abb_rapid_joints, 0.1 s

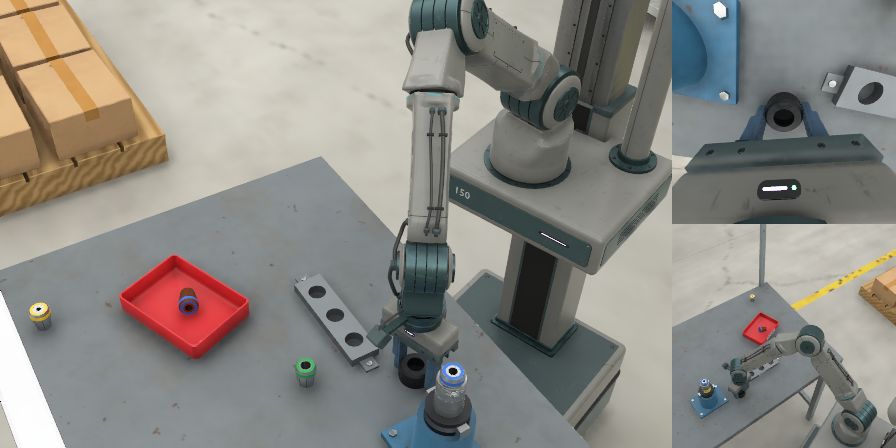R joints 8 44 30 99 -30 45 -142, 577 126 16, 0 0 -100, -3 -100 0, 50. Torso joints 512. Base. Camera 1307 595 1096, -56 -48 -67, -65 76 0
MoveAbsJ [8.1,44.1,30.5,98.8,-29.7,45.3,-141.8], vmax, fine, tool0;
g_MoveTo 49.6;
Set_torso [511.7];
Set_base [0.0,0.0,0.0];

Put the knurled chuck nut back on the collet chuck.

MoveAbsJ [8.4,43.5,30.8,98.8,-29.4,45.9,-142.1], vmax, fine, tool0;
g_MoveTo 39.5;
Set_base [0.2,0.0,0.0];
